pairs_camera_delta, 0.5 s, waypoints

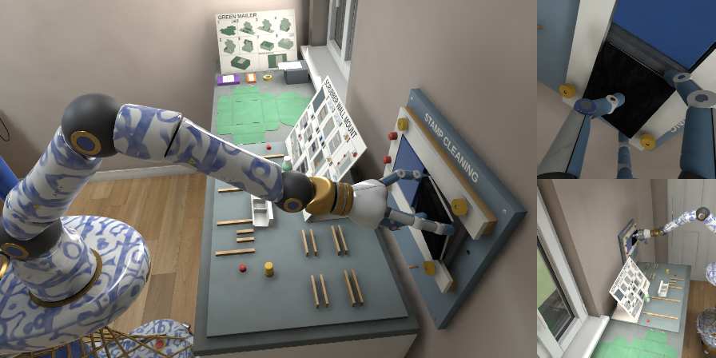R 287 62 622, 98 16 13, 20 -71 -67, 82, tips 0 -12 146, 61 28 148, -62 29 148. Base. Camera 801, -4 -74 -67

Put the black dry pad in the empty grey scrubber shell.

position x=+0 y=-1 z=+2 grip=-15 thumb thumb_x=+0 thumb_y=-1 thumb_z=+0 index index_x=-22 index_y=-4 index_z=+1 middle middle_x=+22 middle_y=-4 middle_z=+2
